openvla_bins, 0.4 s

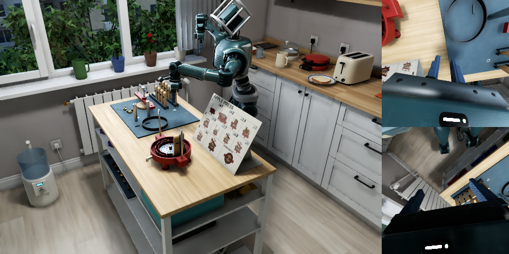R 70 -572 2320, 1 87 49, 1 49 -87, 110. L -107 -164 1912, -9 88 47, -11 -48 87, 25. Base. Camera 1000, -1 -87 -49

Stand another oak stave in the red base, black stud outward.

128 128 128 128 128 128 255 115 93 197 128 177 150 58 128 128 128
